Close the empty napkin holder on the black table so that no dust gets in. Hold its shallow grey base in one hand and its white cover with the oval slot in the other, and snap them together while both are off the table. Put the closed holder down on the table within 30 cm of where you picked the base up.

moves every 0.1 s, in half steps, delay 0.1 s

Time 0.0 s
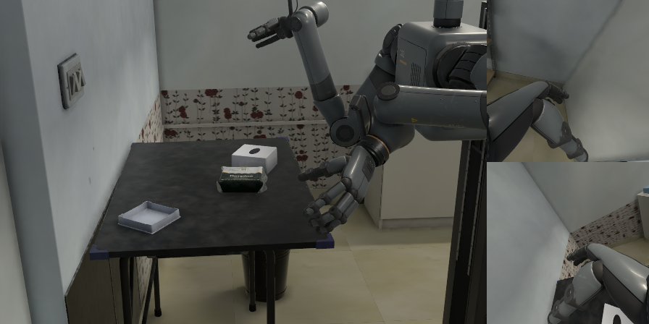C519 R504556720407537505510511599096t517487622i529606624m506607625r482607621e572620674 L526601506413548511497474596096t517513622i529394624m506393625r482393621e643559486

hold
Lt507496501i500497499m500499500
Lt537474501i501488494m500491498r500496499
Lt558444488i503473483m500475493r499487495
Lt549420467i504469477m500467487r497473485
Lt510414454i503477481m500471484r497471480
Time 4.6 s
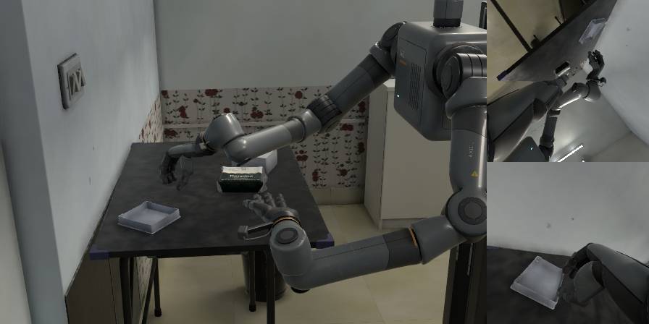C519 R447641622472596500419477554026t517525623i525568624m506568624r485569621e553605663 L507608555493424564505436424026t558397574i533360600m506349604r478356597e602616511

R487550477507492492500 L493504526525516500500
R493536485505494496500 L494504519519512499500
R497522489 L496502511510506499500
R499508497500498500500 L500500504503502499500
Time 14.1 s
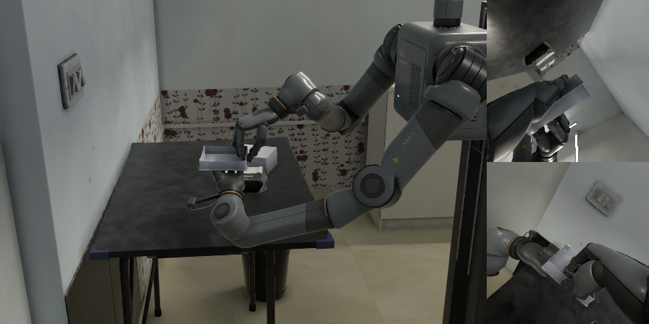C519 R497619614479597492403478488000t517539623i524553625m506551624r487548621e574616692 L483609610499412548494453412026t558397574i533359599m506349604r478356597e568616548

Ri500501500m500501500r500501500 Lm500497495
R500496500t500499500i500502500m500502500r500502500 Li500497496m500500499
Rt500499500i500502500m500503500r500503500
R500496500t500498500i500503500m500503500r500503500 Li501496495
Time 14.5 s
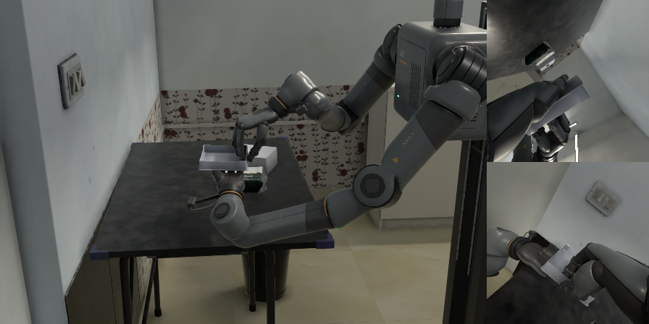C519 R497619614479597491403478488001t517536623i524555625m506552624r487550621e574616692 L483609610499412548494453412025t558397574i533361601m506350606r478356597e568616548

R500486500t500491500i501509500m500511500r499513501 Lm500496495
R500466500t500487500i501514500m500511499r499517500
R500448509500502500500t500483500i501515500m500513500r498520500e476486498
R500436525502506501500t500482500i502517500m500514501r498518500
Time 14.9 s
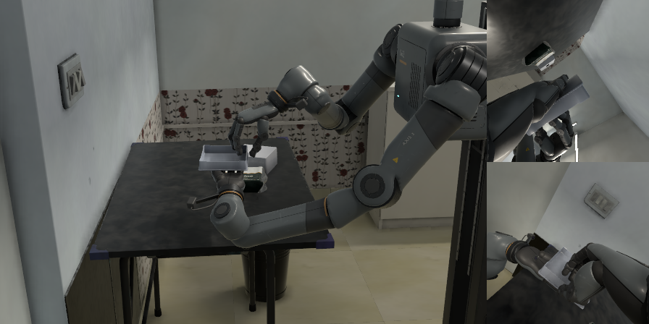C519 R497614615479597491403478488022t517526624i525566625m506563624r486564621e572615691 L483609610499412547494453412025t558397574i533360601m506350605r478356597e568616548

R501446553502508501500t500485500i501515500m500518501r499511500 Lm500500499
R499472581500510500500t500492500m500515500r499511500
R497492601501512498500 Lm500500499
R500500605501512498500m500503500 Lm500495494
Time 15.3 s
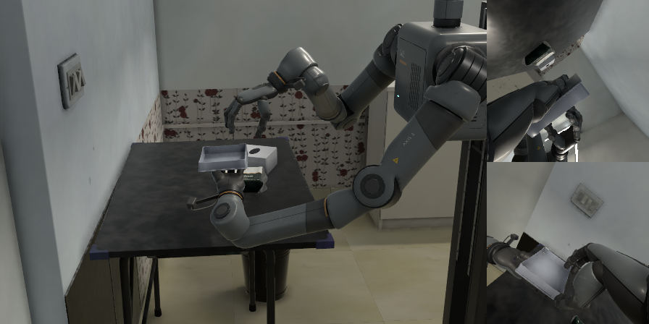C519 R497605628478597493403478495056t517510624i527583625m506583625r484582621e572613695 L483609610499412547494453412024t558397574i533360600m506352608r478356597e568616548

R498502604503510499500 Lm500495494
R497502601503510499500e554490552
R499502602503510499500
R498504604503512499500 Lm500497496
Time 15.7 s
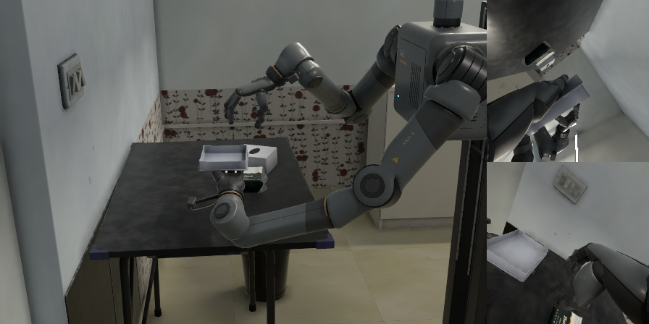C519 R497605651478598496402478502058t517509624i527583625m506584625r484584621e583612706 L483609610499412548494453412025t558397574i533360600m506350606r478356597e568615548

R498504604502512501500
R498502604500510500500
R499502602501510498500
R498502604503512499500
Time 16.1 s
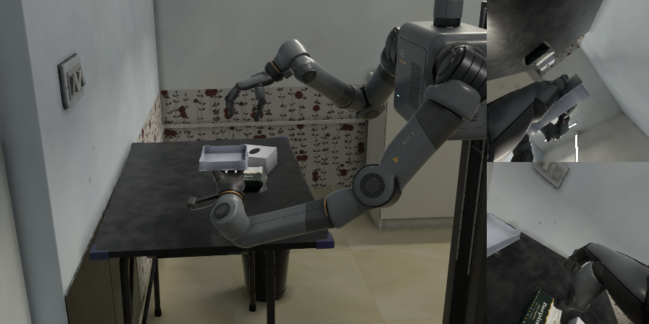C519 R496605674478598498403479510058t517509624i527583625m506584625r484584621e595610713 L483609610499412548494453412025t558397574i533360600m506350606r478356597e568615548

R498502604503512499500
R498502604503512499500
R499504602503512499500
R499504602503510499500
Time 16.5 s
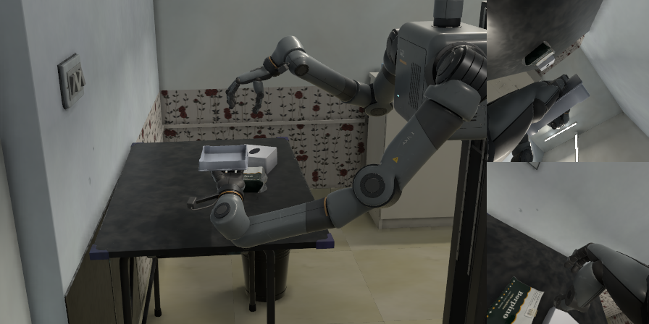C519 R496606696479598501404479518058t517510624i527583625m506584625r484584621e604609717 L483609610499412548494453412025t558397574i533360600m506350606r478356597e568615548

R499502602503510499500
R498504604502512501500
R498522595502512501500
R500548580503512499500
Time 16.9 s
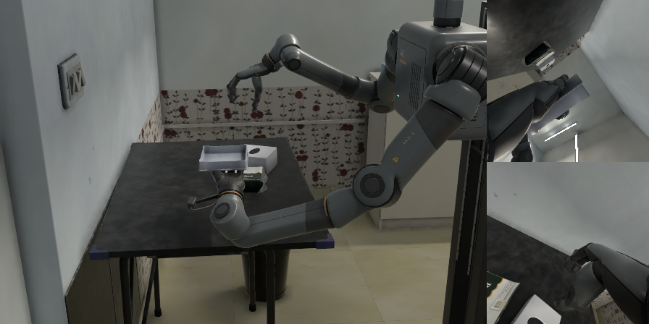C519 R495607719479598504406479525058t517510624i527583625m506584625r484584621e608607719 L483609610499412548494453412025t558397574i533360600m506350606r478356597e568615548

R500572555503510499500
R500590525503508499500
R501598507500508500500
R500600500500506500500e519524474
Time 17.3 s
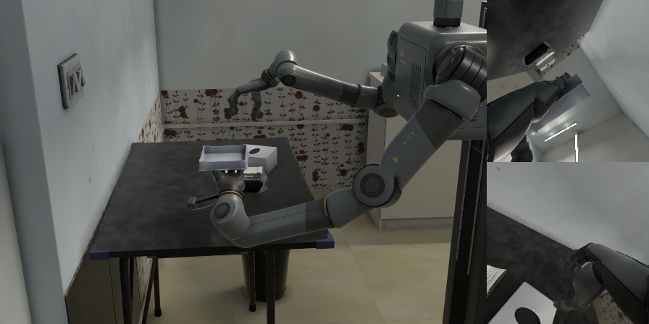C519 R495624729481598506407480532058t517510624i527584625m506584625r484584621e612610716 L483609611499412548494453412025t558397574i533360600m506350606r478356597e568615548

R499584497502504501500
R501564498502504501500
R501540498
R501514498500502500500
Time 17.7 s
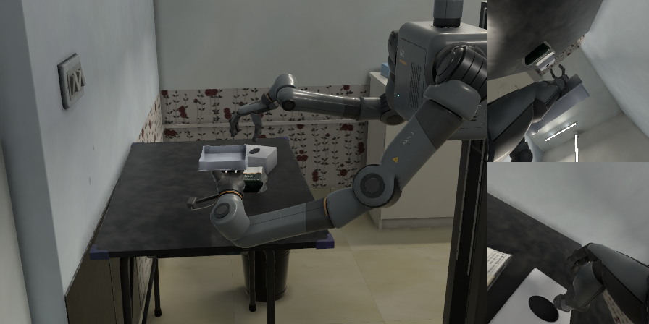C519 R495641729480598507408479535058t517510624i527583625m506584625r484584621e615615710 L483609610499412548494453412025t558397574i533360600m506350606r478356597e568615548

hold
R500498500
hold
R502506496
R504516489
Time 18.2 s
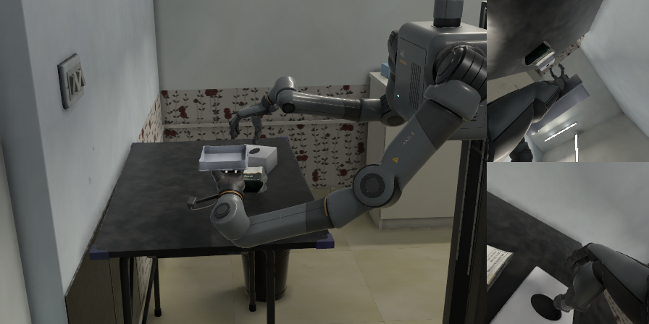C519 R495641729481598507409479535058t517510624i527583625m506584625r484584621e616615710 L483609610499412547494453412025t558397574i533360600m506350606r478356597e568615548

R505528487
R504534489
R502536492
R502534496
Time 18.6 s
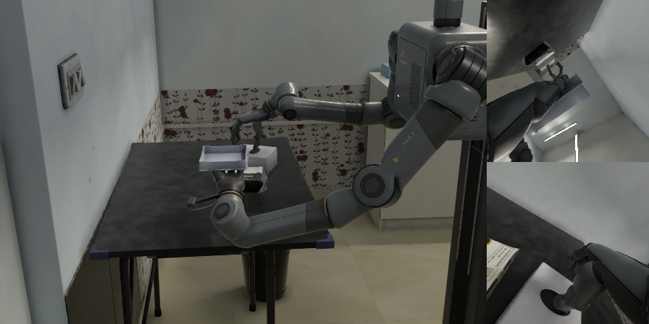C519 R496647727481598507409479535058t517510624i527584625m506584625r484584621e617617707 L483609610499412547494453412025t558397574i533360600m506350606r478356597e568615548

R500522500
R500512500
hold
hold
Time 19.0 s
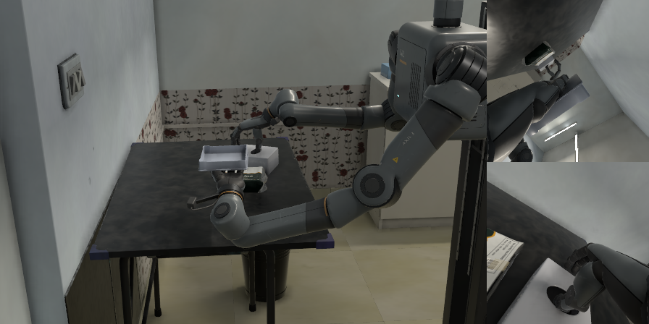C519 R496652726481598507409479535057t517510624i527583625m506584625r484584621e617618706 L483609610499412547494453412025t558397574i533360600m506350606r478356597e568615548

hold
Rt500499500
R500502500503500504500t500505500i500495500m500495500r500495500
R497508501505500512500
R496512503506500515500i500495500m500495500r500495500
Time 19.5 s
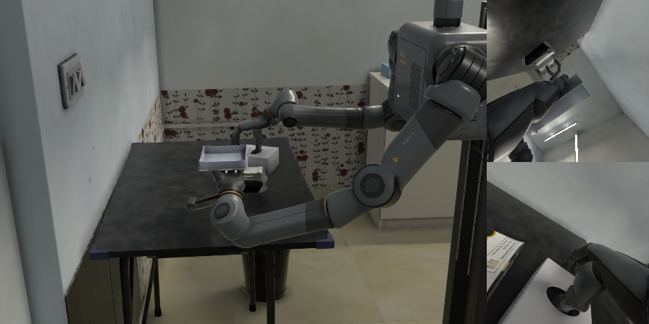C519 R496652726480598508409479535056t517511624i527582625m506583625r484583621e617618705 L483609610499412547494453412025t558397574i533360600m506350606r478356597e568615548

R496512503506500515500t500504500i500495500m500495500r500495500
R496510503506500515500t500504500i500495500m500495500r500494500
R495512502506500515500t500504500i499494500m500495500r500494499
R496510500504500514500t500504500i499494500m500495500r501494499
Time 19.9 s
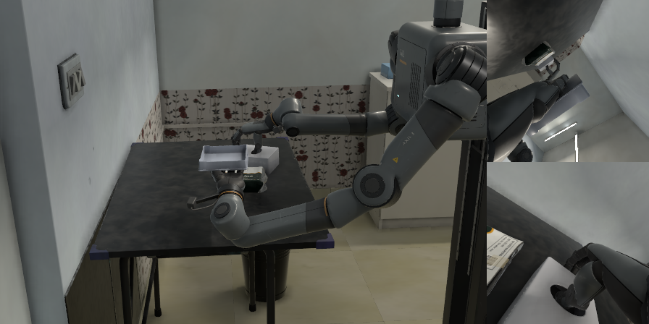C519 R495655727470595512412467534043t517516624i526576625m506576625r485576621e620621700 L483609610499412547494453412025t558397574i533360600m506350606r478356597e568615548

R497508501503500511500t500504500i499494500m500495500r500495500
R497506501502500508500t500504500i499494500m500495500r500496500
R500504500502500505500t500505500i499494500m500495500r500495500
R500502500503500504500t500505500i499494500m500495500r500495500
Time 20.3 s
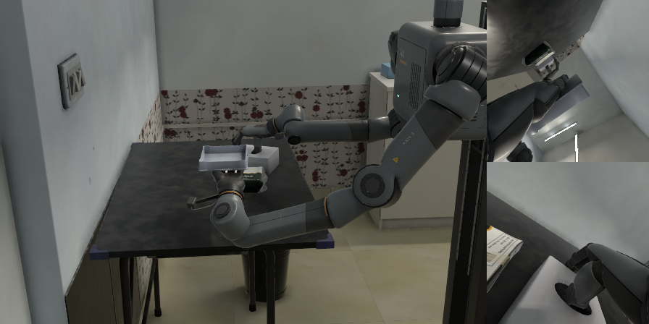C519 R494656727462591514415459533031t517521624i525568625m506570625r485569621e621623696 L483609610499412547494453412025t558397574i533360600m506350606r478356597e568615548

Rt500505500i499494500m500495500r500495500
R500500500501500503500t500502500i499493500m500495500r500495500
R500498500502500505500t500499500i500499500m500494500r500500499
R497496501502500508500i500500499m500494500r500501500
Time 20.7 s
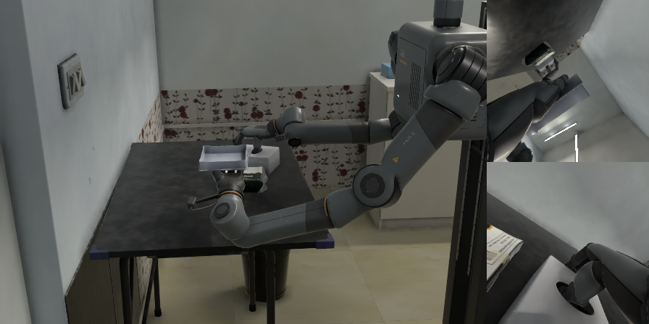C519 R493656727460590515416457532021t517525624i525562626m506563625r486564621e621624694 L483609610499412547494453412025t558397574i533360600m506350606r478356597e568615548

R496492503503500511500t500506499i499494498m500499499r500499500
R495488502506500515500t501516496i499489497m500498498r500499500
R496482500507500515500t502524493i499485495m500496497r500497499
R497470501506500515500t502521493i499486495m500495497r500497499
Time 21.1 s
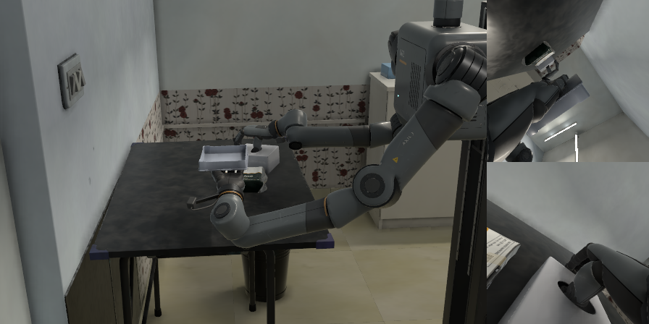C519 R493655728452586518420449531015t517529623i525559625m506560624r486564621e621626690 L483609610499412548494453412025t558397574i533360600m506350606r478356597e568615548

R497458501506500515500t501513496i499486495m500495498
R497450501505500512500t501508498i499485494
R497446501502500508500
R499452502r500499500
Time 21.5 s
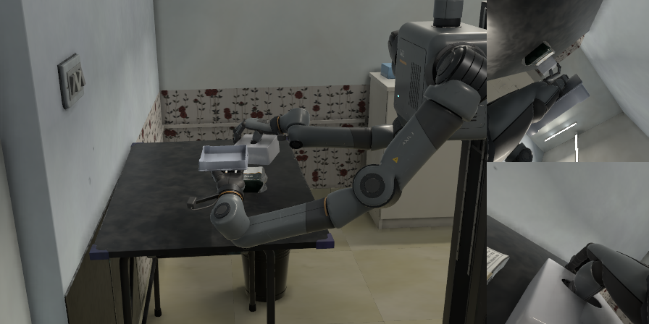C519 R491646728444580522425440528002t517539620i524556624m506557623r486561620e622627686 L483609610499412547494453412025t558397574i533360600m506350606r478356597e568615548

R500464500
R501480498
R501492498
hold
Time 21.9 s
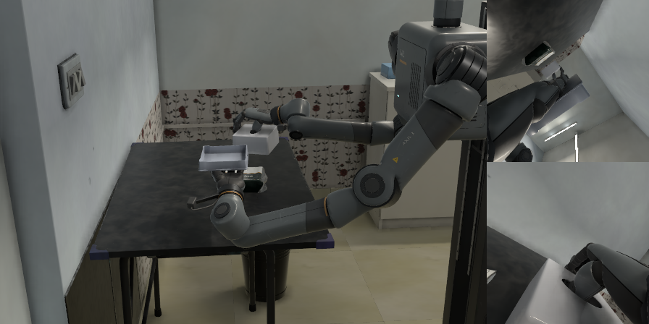C519 R491638728442579522426438528002t517538620i524555624m506557623r486561620e622626689 L483609610499412547494453412025t558397574i533360600m506350606r478356597e568615548

hold
R497478489
R493454476500498500500e500494521
R492432461500496500500
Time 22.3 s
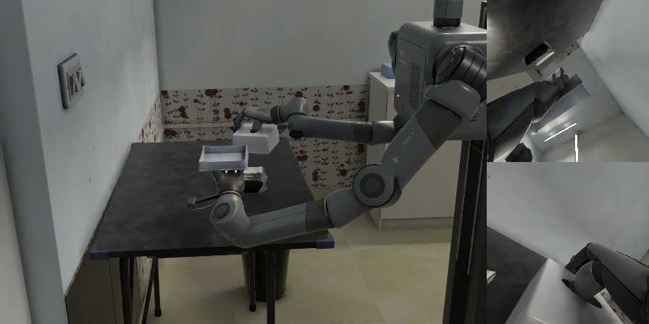C519 R491637727442579522426438528002t517538620i524555624m506557623r486561620e622626689 L483609611499412548494453412025t558397574i533360600m506350606r478356597e568615548

R491420454500496500500
R489412446500496500500
R487416440498494499500t501508498m500496498r500499500
R484428430498494499500
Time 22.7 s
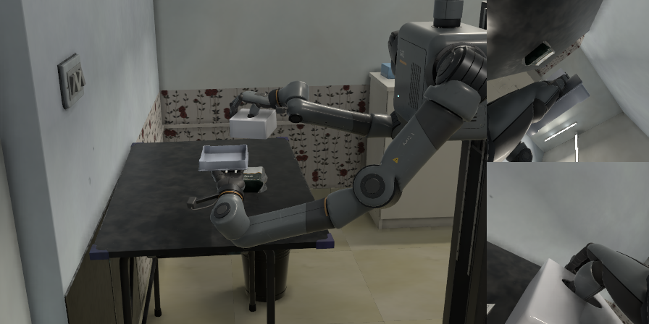C519 R489620717442579520426438526002t517538620i524555624m506557623r486561620e620624694 L483609610499412547494453412025t558397574i533360600m506350606r478356597e568616548

R482440417500494500500
R479456409500492500500
R478470403500492500500e458508481
R478476399499492502500e456508476
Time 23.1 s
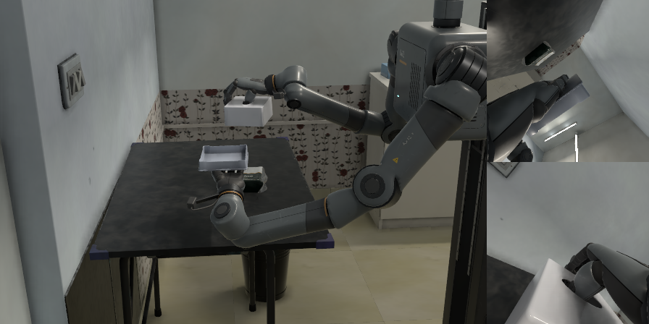C519 R485607700441579517424439523002t517538620i524555624m506557623r486560620e611625694 L483609610499412547494453412025t558397574i533360600m506350606r478356597e568616548

R478478399497492501500
R478478399498490499500m500496498r500498500
R479478400498490499500
R478478399500492500500
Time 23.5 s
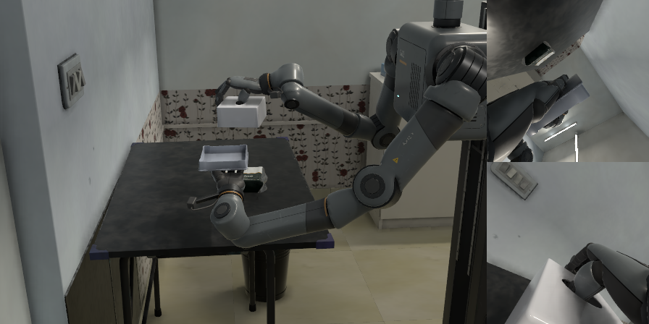C519 R480602678440579513423439519002t517538620i524555624m506557623r486560620e601627687 L483609610499412547494453412025t558397574i533360600m506350606r478356597e568616548

R478478399499492502500r500497499
R479478400497492501500
R479478400498492499500e448492462
R478476399500490500500e441482479
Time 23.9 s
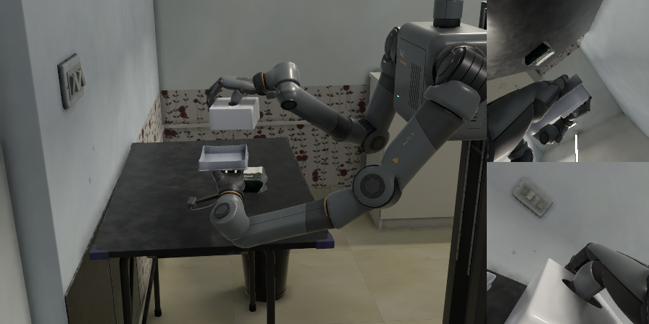C519 R475598656439579509423438515002t517537620i524555624m506556623r486559620e590627678 L483609610499412547494453412025t558397574i533360600m506350606r478356597e568616548

R477478401500490500500e438478489
R478480402497492501500t501507499i499487495m500496498e435472490
R480482403497492501500e437470486
R482496408498492499500e451476480
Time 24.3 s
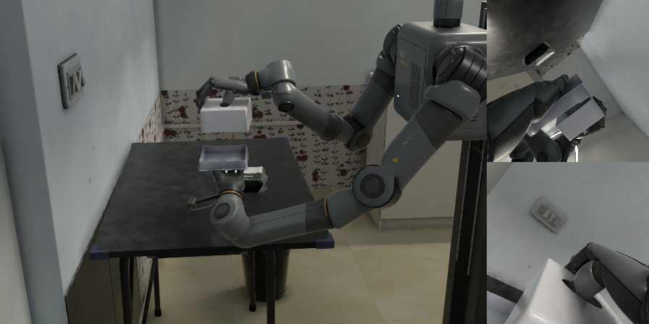C519 R470593634438579504422438510002t517537621i524555623m506556622r486559620e576622674 L483609610499412547494453412025t558397574i533360600m506350606r478356597e568616548

R484516421500490500500e470484484
R491534454499492502500e495496497
R497540485
R502526501498498499500
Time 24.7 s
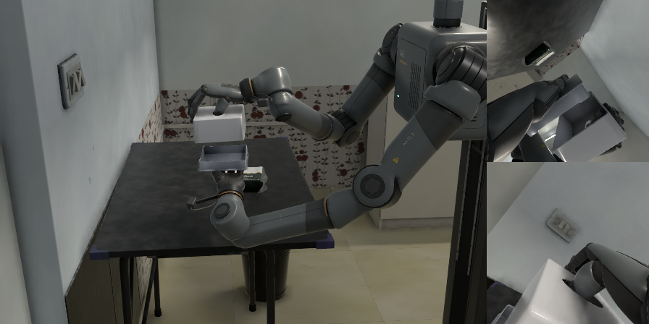C519 R466596617438578501422438506002t517536621i524554623m506556622r486558620e569619672 L483609610499412547494453412025t558397574i533360600m506350606r478356597e568616548

R501510503
R500500500
hold
hold
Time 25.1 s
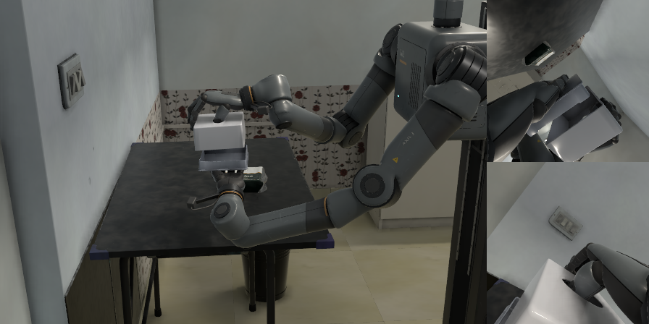C519 R466600617438579500421438506002t517536621i524554623m506556622r486558620e571620672 L483609610499412547494453412025t558397574i533360600m506350606r478356597e568616548

hold
R502498501
R502496501t501509498i499488495r500497499
hold
hold
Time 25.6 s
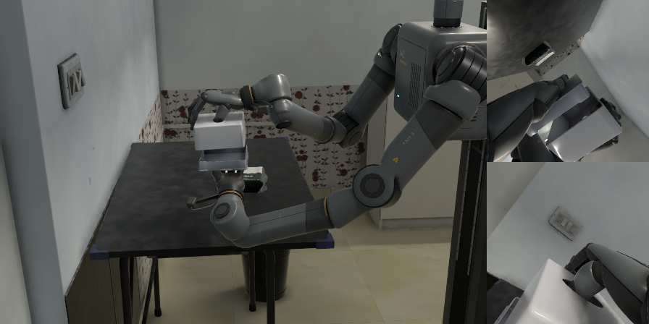C519 R466599617438579500421438506002t517537621i524554623m506556622r486558620e571620672 L483609610499412547494453412025t558397574i533360600m506350606r478356597e568616548

hold
R501506498498500499500
R502514496494500499500
R502518496490500497500
R502516496491500495500
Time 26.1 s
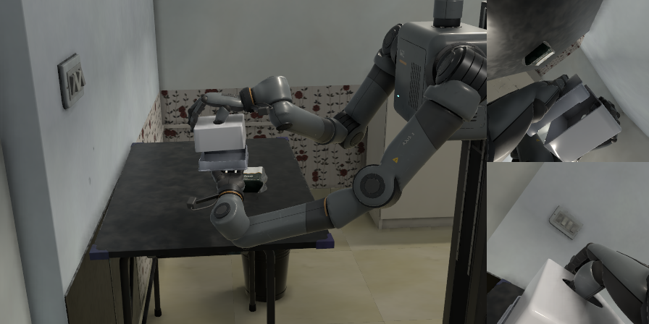C519 R466601617439579497421439507002t517537621i524554623m506556622r486558620e572620672 L483609610499412547494453412025t558397574i533360600m506350606r478356597e568616548

R503514499
R503514499
R500512500
R500510500
